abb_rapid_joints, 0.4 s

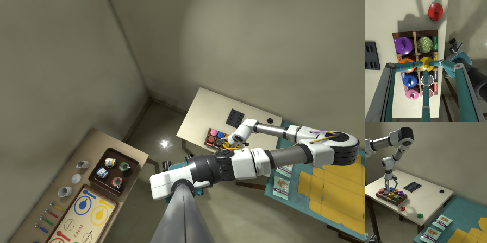R joints 25 114 -71 137 -109 45 105, 152 -404 97, -1 0 -100, -35 94 0, 20, tips 0 -17 198, 14 8 198, -15 8 198. Torso joints 443. Base. Camera 31 -25 1142, 35 -9 -93, -25 -97 -1
MoveAbsJ [24.9,113.7,-71.3,136.8,-109.2,44.8,105.5], vmax, fine, tool0;
g_MoveTo 20.3;
Set_thumb [0.0,-16.7,198.1];
Set_index [14.3,7.7,197.7];
Set_middle [-14.6,8.1,197.6];
Set_torso [442.7];
Set_base [0.0,0.0,0.0];

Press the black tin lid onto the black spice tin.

MoveAbsJ [25.9,119.1,-69.1,139.2,-103.1,45.0,101.3], vmax, fine, tool0;
g_MoveTo 28.7;
Set_thumb [0.0,-20.1,199.2];
Set_index [18.3,10.3,198.9];
Set_middle [-17.4,10.2,198.8];
Set_base [0.0,0.2,0.0];
